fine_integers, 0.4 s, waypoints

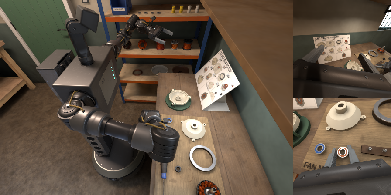R 489 -109 832, 69 25 -68, 34 -94 0, 34. L 454 393 1207, 89 -40 -22, -43 -89 -13, 110. Base. Camera 421 -573 1628, -10 68 -73, 99 10 -4
48910,-10869,83159,-27148,-4779,-11937,3357,45391,39343,120656,22295,-6329,18405,11000,0,0,0

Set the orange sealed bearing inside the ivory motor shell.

50173,-6064,86536,-27003,-5009,-11887,12,45387,39381,120651,22293,-6328,18408,11000,3,0,0
